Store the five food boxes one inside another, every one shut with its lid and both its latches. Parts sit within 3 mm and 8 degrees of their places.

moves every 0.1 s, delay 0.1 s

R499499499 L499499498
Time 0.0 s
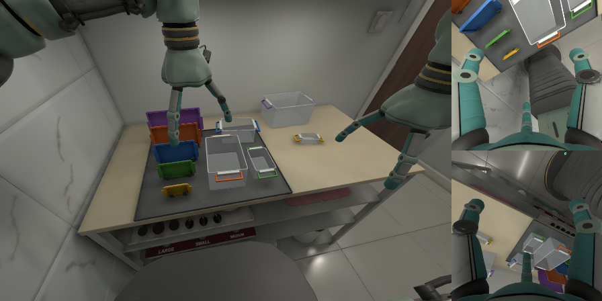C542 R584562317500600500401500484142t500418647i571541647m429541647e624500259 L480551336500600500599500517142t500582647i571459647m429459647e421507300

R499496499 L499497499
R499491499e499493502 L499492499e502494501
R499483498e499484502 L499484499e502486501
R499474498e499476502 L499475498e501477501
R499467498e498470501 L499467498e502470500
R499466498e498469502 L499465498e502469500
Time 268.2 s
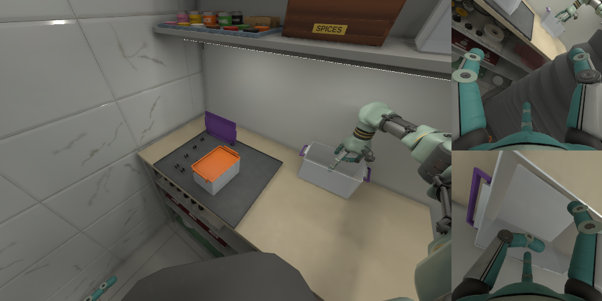C542 R628630374503600498420504560103t500521613i567541647m433541647e617561306 L439631260569533564544410498142t500582647i571459647m429459647e413602154

R499486499
hold
R499493498
hold
hold
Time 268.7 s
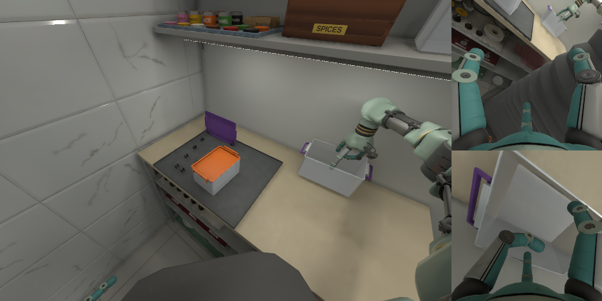C542 R628626375503600498420504560103t500521613i567541647m433541647e618560306 L439631260569533564544410498142t500582647i571459647m429459647e413602154

hold
R499494499
R499490499
R499487499
R499486499
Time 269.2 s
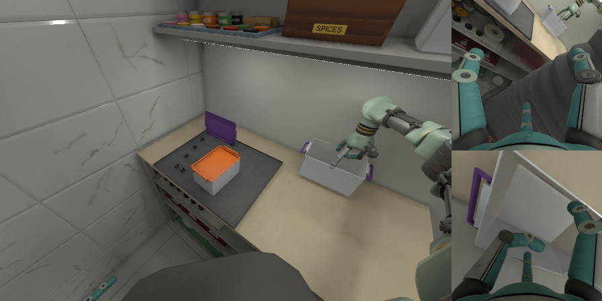C542 R628625374503600498420504560103t500521613i567541647m433541647e618559306 L439631260569533564544410498142t500582647i571459647m429459647e413602154

hold
R499493498
R499496498
hold
hold
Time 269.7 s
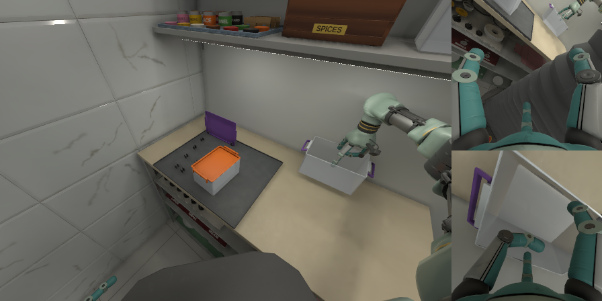C542 R628622374503600498420504560103t500521614i567541647m433541647e618558306 L439631260569533564544410498142t500582647i571459647m429459647e413602154

hold
B501502497
B504507488
B509515474
B515523460
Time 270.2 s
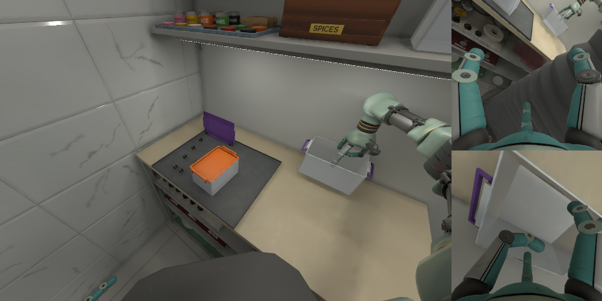C542 R627623375503600498420504560103t500521613i567541647m433541647e617558307 L438631260569533564544410498142t500582647i571459647m429459647e413602154

B520531448
B524537438
B527541430
B530543424
B531545420
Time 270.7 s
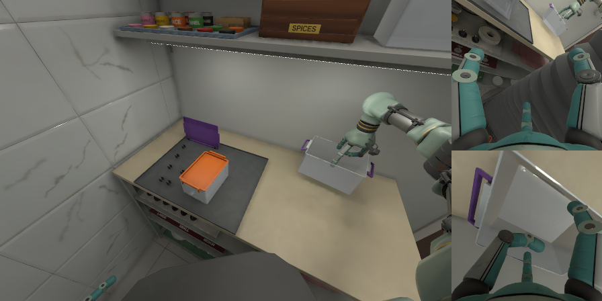C542 R628622375504600498420504560103t500521613i567541647m433541647e618558309 L438632261569532564544410498142t500582647i571459647m429459647e417603152

B531546419
B530545422
B529542427
B526538434
B521532444
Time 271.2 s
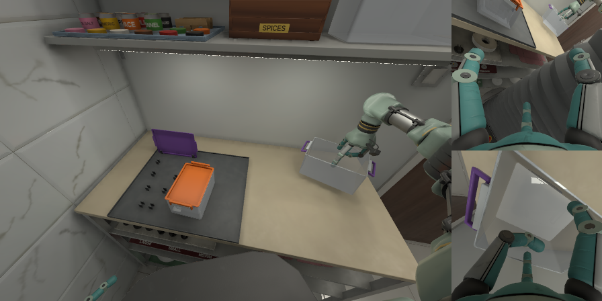C542 R628622375503600498420504560103t500521614i567541647m433541647e619558308 L439632261569532564544410498142t500582647i571459647m429459647e418603152

B516526456
B512518468
B507510482
hold
hold
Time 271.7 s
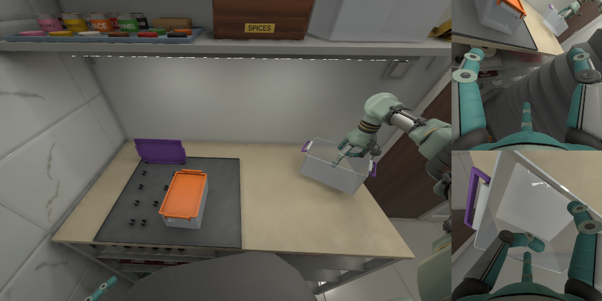C542 R629622374504600498420504560103t500521613i567541647m433541647e620558305 L439632260570532564544410498142t500582647i571459647m429459647e415602154

hold
hold
hold
hold
R489497494500498500500
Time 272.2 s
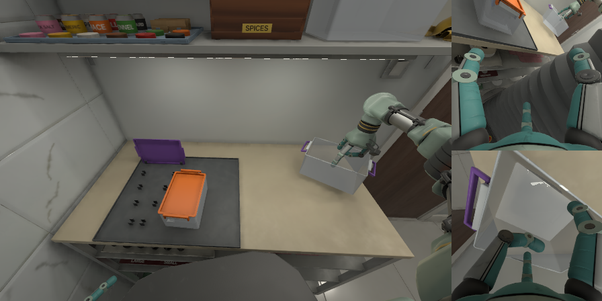C542 R628622375503600498420504560103t500521613i567541647m433541647e618558306 L438631260569533564544410498142t500582647i571459647m429459647e413602155

R480498489500495500500
R464499480500490500500
R451499474501487500500
R441499470500485501500
R436499468500484501500
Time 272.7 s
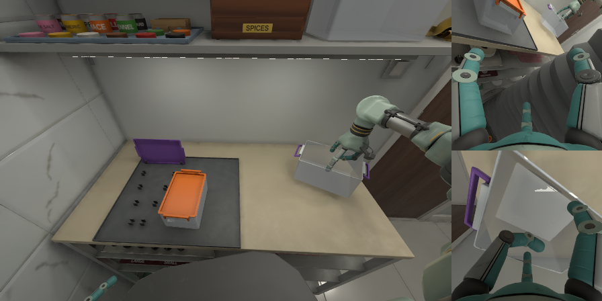C542 R617623369504600498414504551103t500521614i567541647m433541647e622558301 L439631260569533564544410498142t500582647i571459647m429459647e413602154

R434500468500484501500
R434500468500483501500
R435500468500483501500
R435500468499483501500
R435500468499483501500
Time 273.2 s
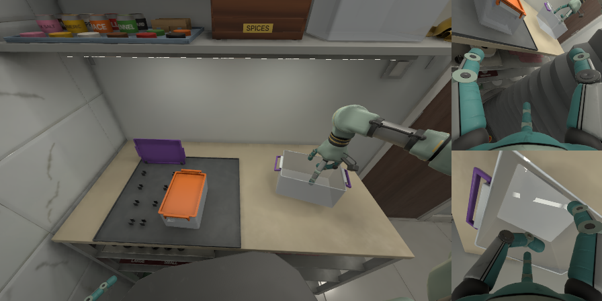C542 R594624358504600500406504533103t500521613i567541647m433541647e625558297 L439631260569533564544410498142t500582647i571459647m429459647e413602155

R435500468499484501500e489497515
R437501468500484501500e486499517
R441502470500485501500
R454507476500488501500
R469512484500492501500
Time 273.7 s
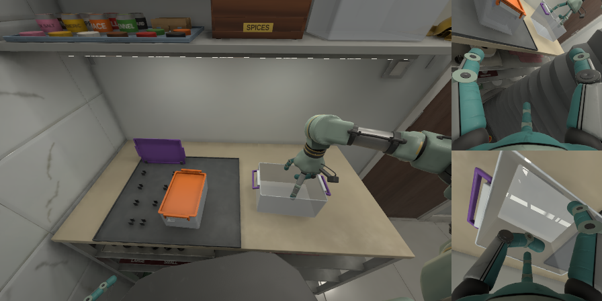C542 R567625346504600500400504509103t500521613i567541647m433541647e621558303 L439631260569532564544410498142t500582647i571459647m429459647e413603155

R484516491
R493514496
R498509498
R499504498
hold
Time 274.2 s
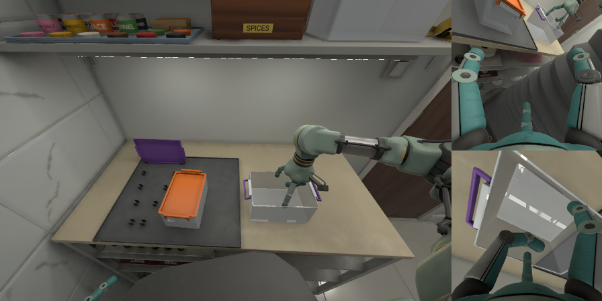C542 R562630343504600500400504504103t500521613i567541647m433541647e618561306 L439631260569533564544410498142t500582647i571459647m429459647e413602154

hold
R500498499
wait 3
R501498499
hold
hold
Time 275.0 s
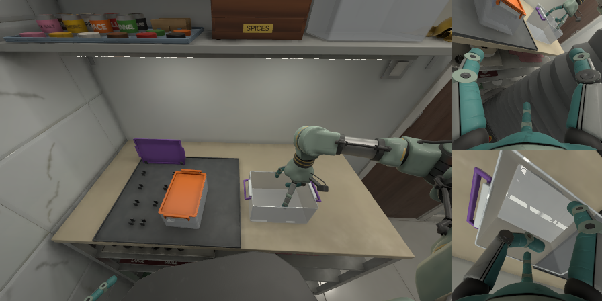C542 R562631343504600500400504504103t500521613i567541647m433541647e618561306 L439631260569532564544410498142t500582647i571459647m429459647e413602155

hold
Rt500500503i496496500m504496500
Rt500500502i496495500m504495500
Rt500500499m504497500
R500499499m502498500
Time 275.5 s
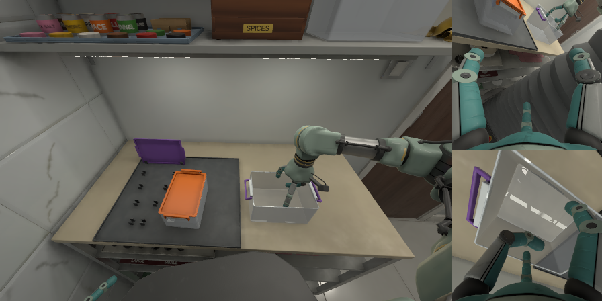C542 R562631343503600500400503504097t500521616i564537647m436537647e619561306 L439631260569532564544410498142t500582647i571459647m429459647e413602155

Rt500500498
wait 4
R500492499t500500501
R500485499
R500475499t500500501
R499469499t500500502
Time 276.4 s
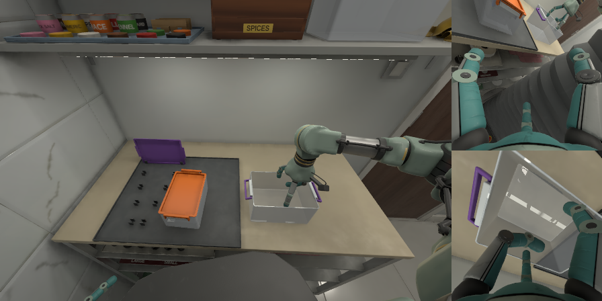C542 R562629343503600500400503504095t500522614i563536647m437535647e619560305 L439631260569532564544410498142t500582647i571459647m429459647e413602155

R499469499
R500474499t500500502
R500483499
Rt500500498
Rt500500497
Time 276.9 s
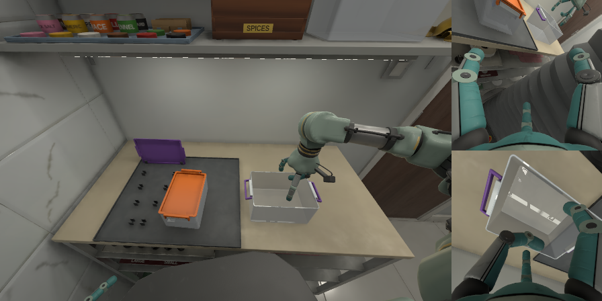C542 R562619343503600500400503504095t500521616i563536647m437535647e619555305 L439631260569532564544410498142t500582647i571459647m429459647e413602155

hold
hold
hold
Rt500496506i502501500m498501500
Rt500469528i510506497m490506497
Rt500420534i522513490m478513490
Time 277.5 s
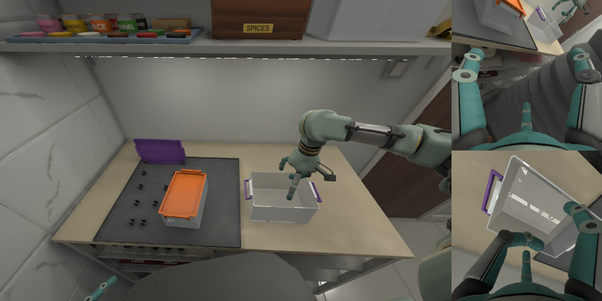C542 R562619343503600500400503504095t500519618i565537647m435536646e619555305 L439631260569532564544410498142t500582647i571459647m429459647e413602155

Rt500388509i527516484m473517484
Rt500405485i522513485m478514485
hold
Rt500481487
hold
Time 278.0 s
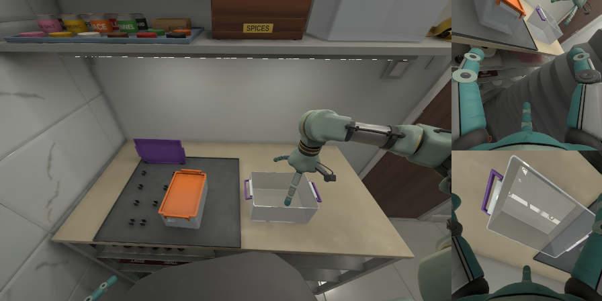C542 R562619343503600500400503504142t500394630i595555630m405555629e619555305 L439631260569532564544410498142t500582647i571459647m429459647e413602155

hold
R489499499499491500500t500508507i492495505m508495505
R477499499499482500500t500512510i488494508m511493508
R458500499499467500500t500511509i490494507m511494508
R444501499499457500500t500513509i490495507m510494508
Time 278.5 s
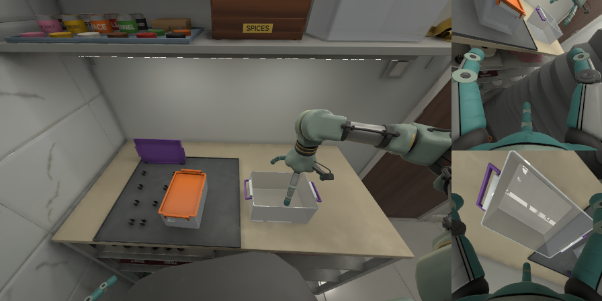C542 R558619343503600500400503493142t500400635i587550635m413550635e617555307 L439631260569533564544410498142t500582647i571459647m429459647e413602155

R433502498498449500500t500511508i490494508m510494508
R429503498498445500500t500507503i489494506m510494506
R428502498498444501500t500501500i499499501m503499502
R428502498499443501500t500502501i495497503m506497503
R428502498499443501500t500516506i478487508m523487508
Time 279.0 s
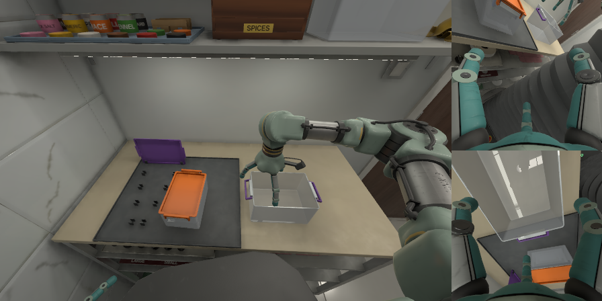C542 R532620343503600499428502430142t500411642i576544643m424544643e600558321 L439631260569533564544410498142t500582647i571459647m429459647e414602154

R428502498499443501500t500500501i501500500m500499500
R428503498499443501500t500497499i506503498m493504497
R428502498499443501500
R429502498499443501500t500498499e430522512
R429502498499444501500i501501499e430524507
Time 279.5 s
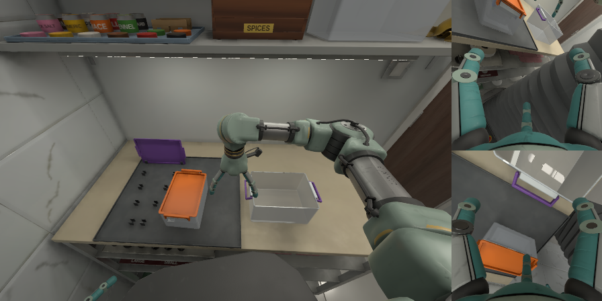C542 R504621343503600500498500400142t500414644i575543644m425543644e574564331 L439631260569532564544410498142t500582647i571459647m429459647e414602154

R429502498499444502500
R429503498499443502500
R429502498499443501500
R429502498500443501500
R430502498500444501500
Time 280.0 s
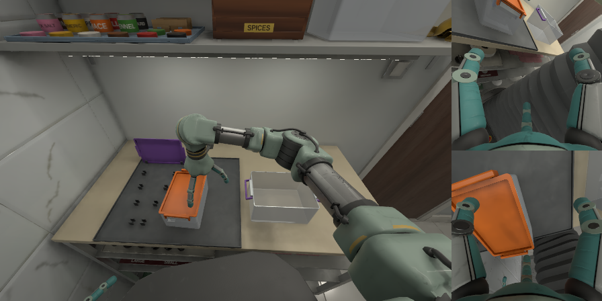C542 R476622342502600499569498428142t500413643i575543644m425544644e546573333 L439631260569532564544410498142t500582647i571459647m429459647e414602154

R433502498500446502500
R444502498500454502500e437516476
R457501498501464501500
R475500499501478501500
R488499499
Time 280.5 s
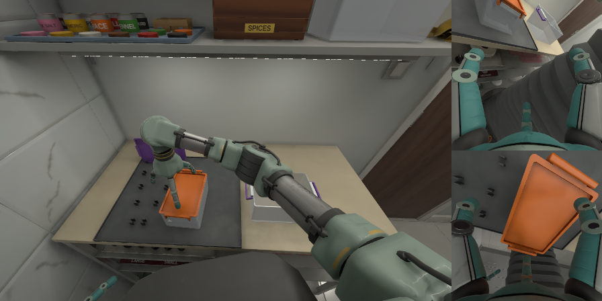C542 R452624342501600499599499484142t500413643i575543644m425544644e520579325 L439631260569532564544410498142t500582647i571459647m429459647e415602154

hold
hold
hold
R501499499
R501503500
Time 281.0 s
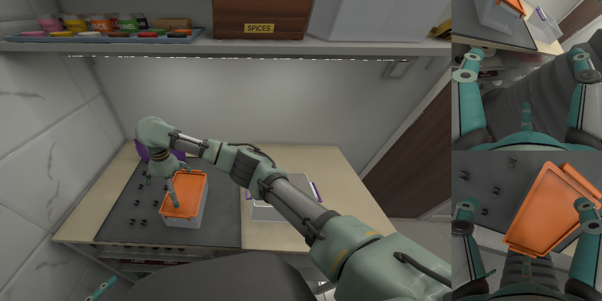C542 R450624342501600500599499490142t500413643i575543644m425544644e516579323 L439631260569532564544410498142t500582647i571459647m429459647e414602154

R502509500500499501500
R503516501
R503519501
R503520500
R502517500
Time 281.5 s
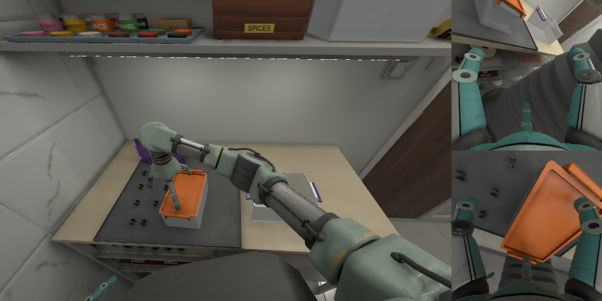C542 R450628343500600499600500491142t500413643i575543644m425544644e516583322 L439632260569532564544410498142t500582647i571459647m429459647e414602154

R501512499
R501506499
hold
hold
R502502499m501499501
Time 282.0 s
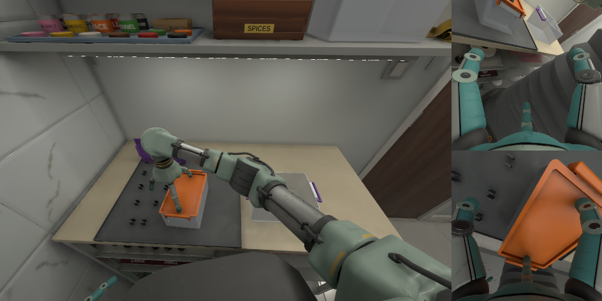C542 R450633343500600500600500491142t500413643i576544643m424544643e516586321 L439632260569532564544410498142t500582647i571459647m429459647e414602155

Ri499499501
Rt500496498i503501499m498501499
Rt500488492i511506492m489505491
Rt500485488i518509486m483509486
Rt500489491i517509486m483509486
Ri518508485m481508485
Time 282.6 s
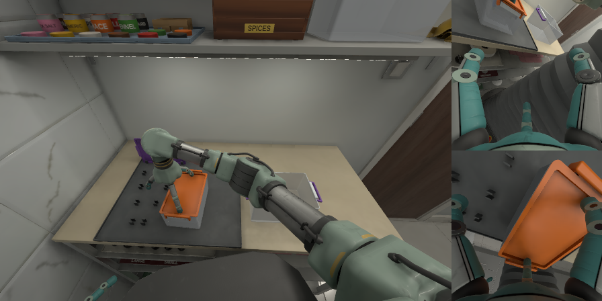C542 R450633343501600500600499491142t500402636i580548640m421547640e516586321 L439632260569532564544410498142t500582647i571459647m429459647e414602155

Ri519507484m480507484
Ri521507484m478507483
Ri522507483m477508482
Ri524507481m475508481
Ri525507480m474508479
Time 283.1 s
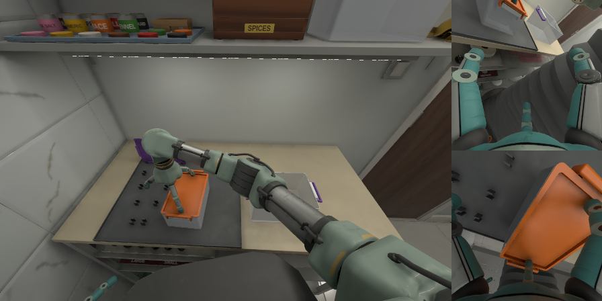C542 R450633343500600500600500491142t500397632i580553637m420553637e516586321 L439631260569532564544410498142t500582647i571459647m429459647e414602154

Ri527504477m472505477
Ri529504474m470504473
Ri531503471m469504470
Ri532504469m467504468
Ri531503469m468503468
Ri530501471m469501470
Ri528499473m470499472
Ri527497474m472498473
Ri526496475m474497474
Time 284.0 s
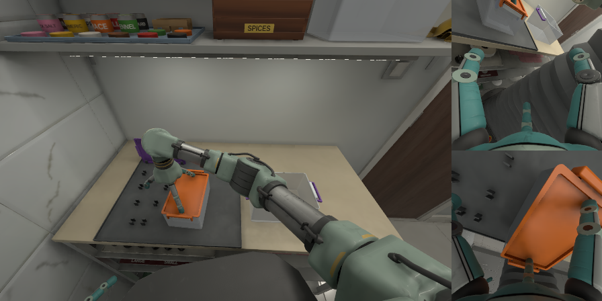C542 R450633343500600500600500491142t500397632i579553641m421552641e516586321 L439631260569532564544410498142t500582647i571459647m429459647e414602155

Ri526497474m475498475
Ri526498474m475498474
Ri526499473m474498473
Ri527498473m474498473
Ri527498473m473498473
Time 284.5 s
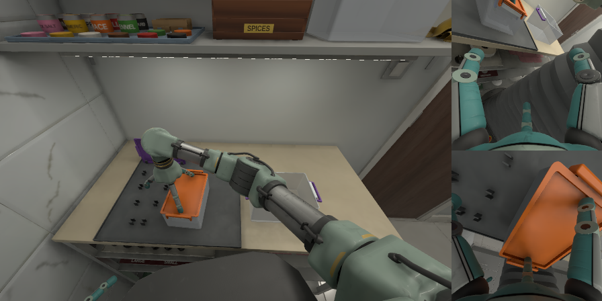C542 R450633343501600500600499490142t500397632i579549643m421548643e516586321 L439632261569532564544410498142t500582647i571459647m429459647e414602155

Ri527499473m473499473
Ri527499472m473499472
Ri527499472m473499472
Ri527499472m473500472
Ri527500472m473500472
Ri527500472m473500472
Ri527500472m473500472
Ri528500472m473500472
Ri528500472m473500472
Ri528500472m473500472
Ri528500472m473500472
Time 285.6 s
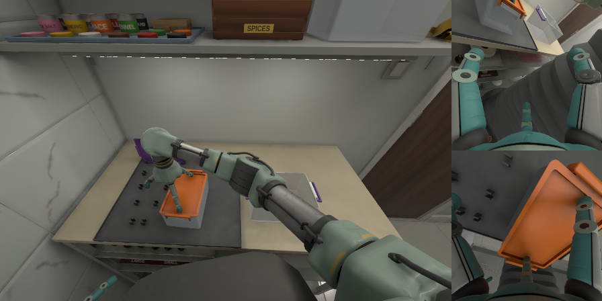C542 R450633343501600500600499490142t500397632i579546644m421546644e515585321 L439632261569532564544410498142t500582647i571459647m429459647e414602155

Ri528500472m473500472
Ri527500472m472500472
Ri527500472m472500472
Ri527500472m472500472
Ri528500472m473501472
Ri528500472m473501472
Ri528500472m473501472
Ri528501472m473501472
Ri528501472m473501472
Ri528501472m473501472
Ri527501472m473501472
Ri527501472m473501472
Ri527501472m473501472
Ri527501472m473501472
Ri527501472m473501472
Ri527501472m473501472
Ri527501472m473501472
Ri527501472m473501472
R500498498i527501472m473501472
R500495498i527501472m473501472
R500491498i527501472m473501472
R500489499i527502471m473503471
R501490499i527504471m473504471
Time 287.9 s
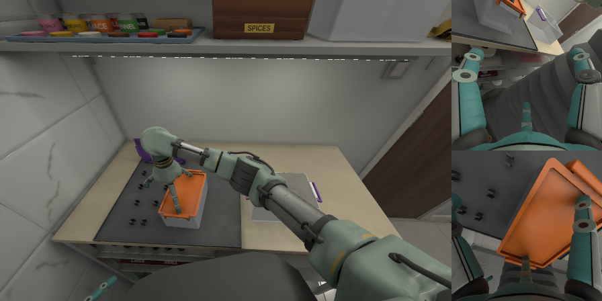C542 R450632343501600499600499491142t500397632i579543644m421543645e516585321 L439632260569532564544410498142t500582647i571459647m429459647e414602154

Ri527505471m473505471
Ri527506471m473506471
Ri526506471m474506471
Ri526506471m474506471
Ri526507471m474507471
Ri526507471m474507471
Ri525507471m474507471
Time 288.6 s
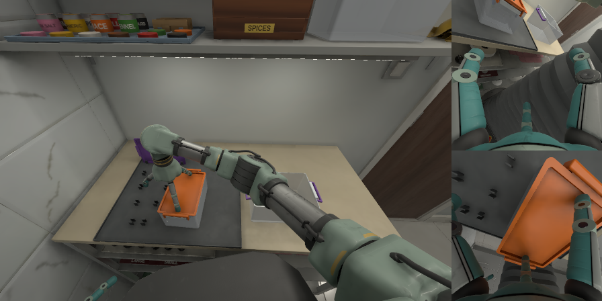C542 R450630343499600500600501491142t500397632i579542645m421542645e517584322 L439631260569532564544410498142t500582647i571459647m429459647e415602154

Ri525508471m475508471
Ri525508471m475508471
Ri525508472m475508472
Ri525508472m475508472
Ri524508472m475508472
Ri524508472m475507472
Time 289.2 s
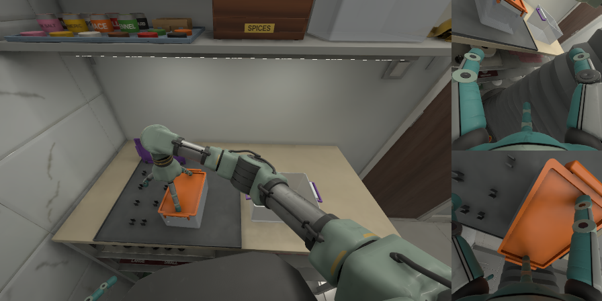C542 R450630343499600500600501491142t500397632i579544644m422544644e517584322 L439631260569532564544410498142t500582647i571459647m429459647e414602154

Ri524507472m475507472
Ri524507472m476507472
Ri524507472m476507472
Ri524507472m476507472
Ri524506472m476507472
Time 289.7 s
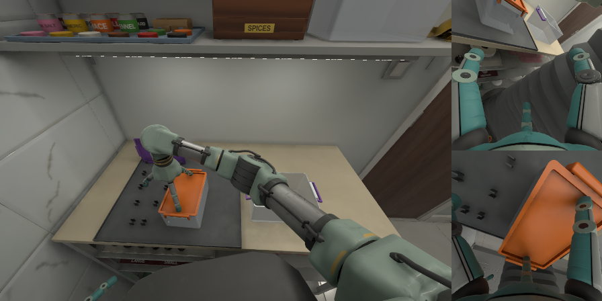C542 R450630343499600500600501491142t500397632i578546644m421545644e517584322 L439631260569532564544410498142t500582647i571459647m429459647e414602154

Ri524506473m476506473
Ri524506473m476506473
Ri524506473m476506473
Ri525506473m476506473
R505493499500502499500i525506473m476506473
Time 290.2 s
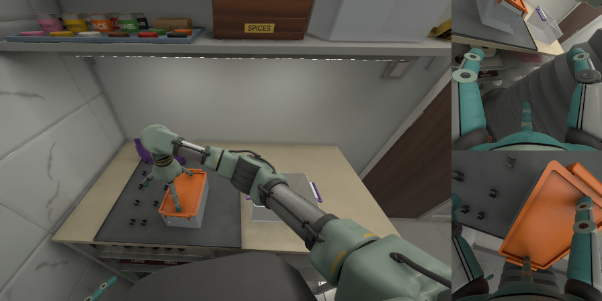C542 R450630343499600500600501491142t500397632i578546644m421546644e517584322 L439631260569532564544410498142t500582647i571459647m429459647e414602154

R512485500500505499500i525506473m476506473
R523473502501510499500i525506473m476506473
R534460503500516500500i525505473m476506473
R544450504500521500500i525505473m476506473
R549444504500523500500i525505473m476506473
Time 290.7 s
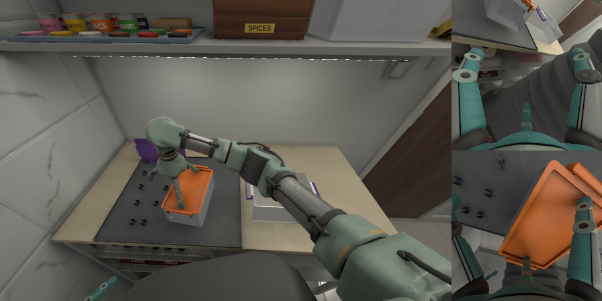C542 R457623344499600500598501479142t500397632i579546644m421546644e523580325 L439632260569532564544410498142t500582647i571459647m429459647e415602154

R552442504499524499500i525505473m476506473
R553443504499525499500i525505473m476505473
R557448504499526499500i525505473m476505473
R561455505499526499500i525505473m476505473
R567465505499526499500i525505473m476505473e561466503
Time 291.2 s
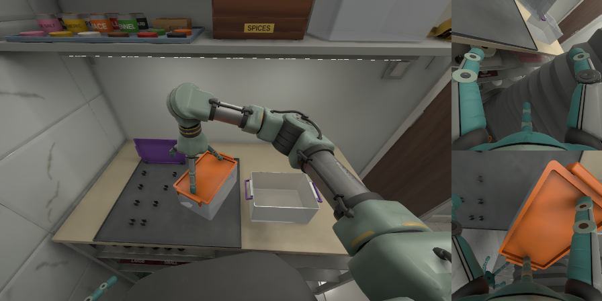C542 R477602346499600501585502448142t500397632i579546644m421546644e543561334 L439632260569532564544410498142t500582647i571459647m429459647e414602154

R572476506499525499500i525505473m476505473
R575485506499525499500i525505472m476505472
R576492507499524499500i525505472m476505472
R575496507499525499500i525505472m476505472
R572498507499525499500i525505472m476505472
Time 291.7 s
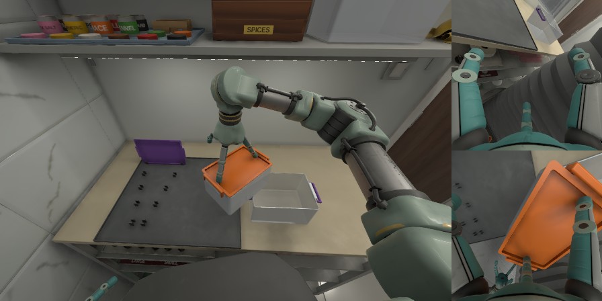C542 R505596349499600501563501422142t500397632i579546644m421546644e569553333 L439632260569532564544410498142t500582647i571459647m429459647e414603154

R569500506499525499500i525505472m476505472
R565501505499525499500i525505472m476505472
R561503505499526500500i525505472m476505472
R557504505499526500500i525505472m476505472
R555505505499526500500i525505472m476505472
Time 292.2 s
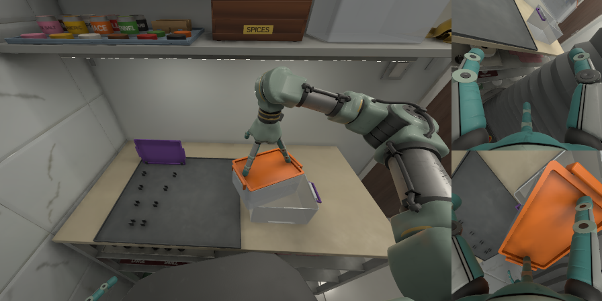C542 R531597352499600501533501405142t500397632i579546644m421546644e593551325 L439632260569532564544410498142t500582647i571459647m429459647e414603154

R553505504499525499500i525505472m476505472
R548505503499523499500i525505472m475505472e531505479
R540504503499519499500i525505472m475505472
R528502502500514500500i525505472m475505472
R516500501i525505472m475505472
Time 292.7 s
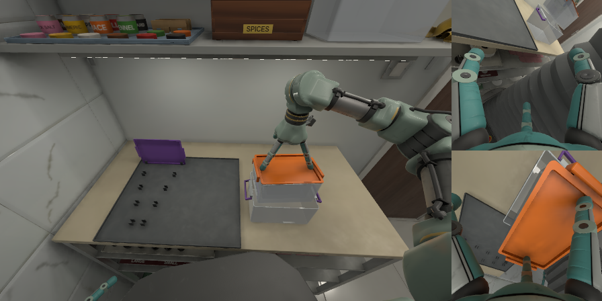C542 R550599354500600500501500400142t500397632i579546644m421546644e607552316 L439632260569533564544410498142t500582647i571459647m429459647e413602154

R507498499500504500500i525505472m475505472
Ri525505472m475505472
Ri525505472m475505472
Ri525505472m475505472
Ri525505472m475505472
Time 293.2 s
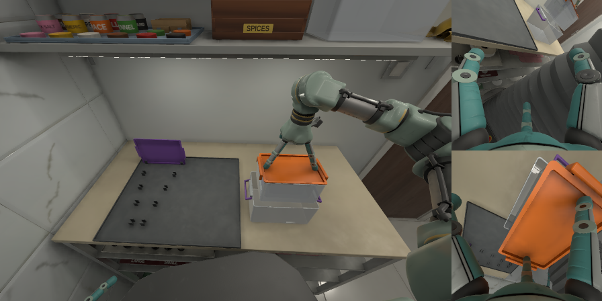C542 R553600354499600501496501400142t500397632i579546644m421546644e610552314 L439632260569533564544410498142t500582647i571459647m429459647e413602154

Ri525505472m475505472
Ri525505472m475505472
R499497499i525505472m475505472
Ri525505472m475505472
Ri525505472m475505472
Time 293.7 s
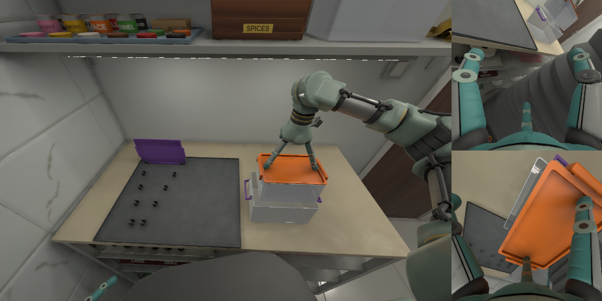C542 R553600354500600501496501400142t500397632i579546644m421546644e610552314 L439632260569533564544410498142t500582647i571459647m429459647e413602154

Ri525505472m475505472
Ri525505472m475505472
Ri525505472m475505472
Ri525505472m475505472
Ri525505472m475505472
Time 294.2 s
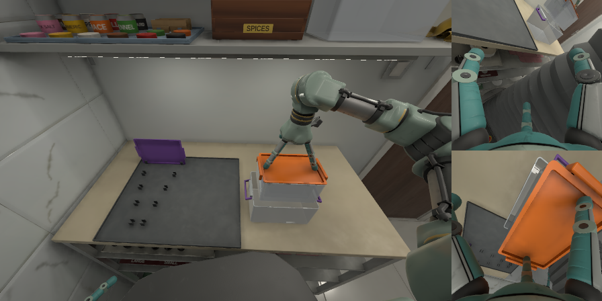C542 R553600354500600501496501400142t500397632i579546644m421546644e610552314 L439632260569532564544410498142t500582647i571459647m429459647e413602154

Ri525504472m475505472
Ri525504472m475505472
R500499499i525504472m475505472
R500506500499500500500i525505472m475504472
R499514502i525505472m475504472
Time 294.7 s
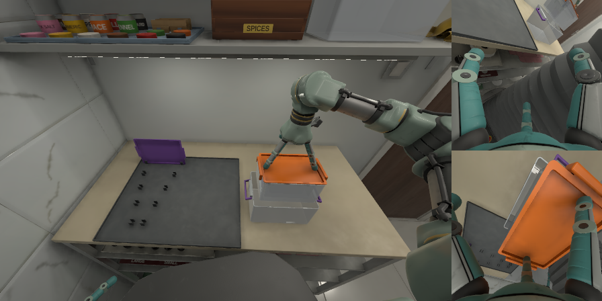C542 R553600354500600501496501400142t500397632i579545644m421546644e610552314 L439632260569532564544410498142t500582647i571459647m429459647e414602154

R499522501i525505472m475505472
R499528501499500500500i525505472m475505472
R500531499i525504472m475505472
R500533498i525504472m475504472
R500533498i525505472m475504472
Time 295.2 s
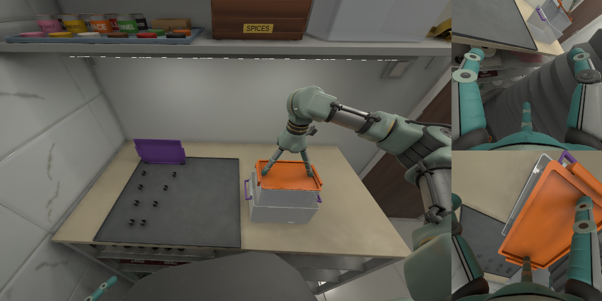C542 R552610355500600500496500400142t500397632i579545644m421546644e609558314 L439632260569533564544410498142t500582647i571459647m429459647e413602154

R500533497i525505472m475504472
R500533498i525504472m475505472
R500532498i525504472m475505472
R500529498i525504472m475505472
R500525498i525505472m475505472
